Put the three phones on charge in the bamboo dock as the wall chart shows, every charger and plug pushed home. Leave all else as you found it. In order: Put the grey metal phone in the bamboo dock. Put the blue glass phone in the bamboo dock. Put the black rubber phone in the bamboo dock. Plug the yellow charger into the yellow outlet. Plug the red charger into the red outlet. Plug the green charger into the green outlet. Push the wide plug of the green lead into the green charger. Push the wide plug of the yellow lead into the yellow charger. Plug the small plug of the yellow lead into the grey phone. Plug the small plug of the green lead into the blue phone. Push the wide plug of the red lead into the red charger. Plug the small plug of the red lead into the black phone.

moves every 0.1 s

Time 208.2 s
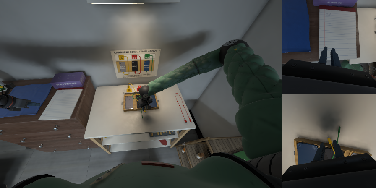C550 R510686366503600495414500449028e612559366 L334635344508588547599499484013e308530206 E494550

hold
hold
hold
R501500498502500501493
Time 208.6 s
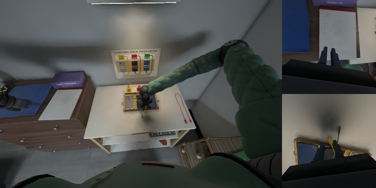C550 R510686366503600495414500449028e612559366 L334635344508588547599499484013e308530206 E494550

R501502498505501503500
R501506498509501505500
R501509498512502507500
R500510499511502507500
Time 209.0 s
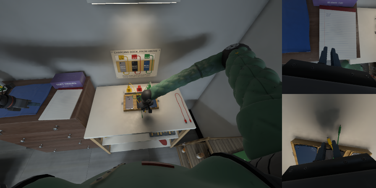C550 R510689366495599509413500451021e616562364 L334635344508588547599499484013e308530206 E494550

R500509499508501505500
R499509500505500503500
R499508501
R500506501
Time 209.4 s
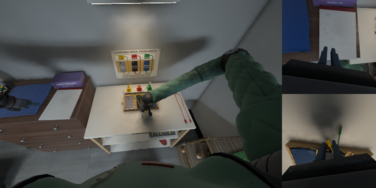C550 R509693366492599515413500452021e617567363 L334635344508588547599499484013e308530206 E494550

R501504500
hold
R501499499
R501498499500500500479
hold
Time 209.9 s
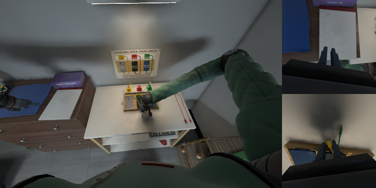C550 R509694366492599515413500452021e617568363 L334635344508588547599499484013e308530206 E494550

hold
hold
hold
hold
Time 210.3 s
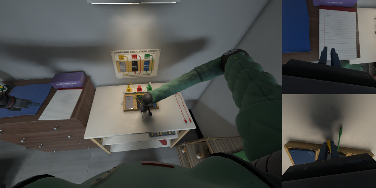C550 R509694366492599515413500451011e617568363 L334635344508588547599499484013e308530206 E494550

R502492496
R503486493500501500500e501492501
R501482490498506500500e498491502
R497483488495512499500
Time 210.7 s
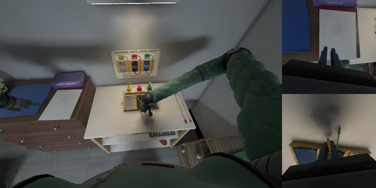C550 R509690364492599514411499455011e618565362 L334635344508588547599499484013e308530206 E494550

R492489488491519497500
R487495488487525497500
R485498489486528497500
R486499489487527498500
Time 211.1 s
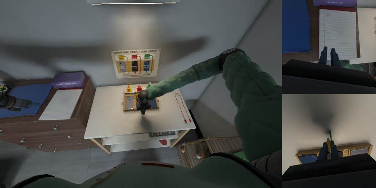C550 R504687360499600499401499487011e614568364 L334635344508588547599499484013e308530206 E494550

R487499488487527500500
R487500488487527502500e498516498
R487500488487527503500
R486501489488527504500
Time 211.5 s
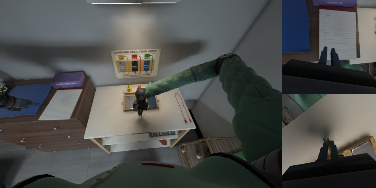C550 R498687355493598481404499528011e614575363 L334635344508588547599499484013e308530206 E494550

R487502489488527506500
R486503488488527507500
R486504488489528508500
R485505488490528509500e515526484
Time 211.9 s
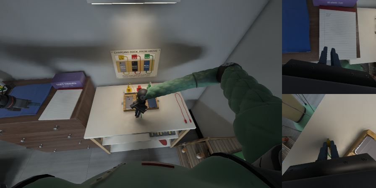C550 R492688351478593471420499560011e620585357 L334635344508588547599499484013e308530206 E494550

R486507488491528511500e516526482
R486509489492526511500
R490512491495518508500
R495513495498510504500
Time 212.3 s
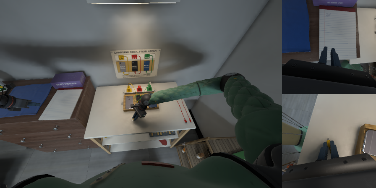C550 R485693346453584473450500587011e626595350 L334635344508588547599499484013e308530206 E494550

R498508497499504502500
hold
hold
hold
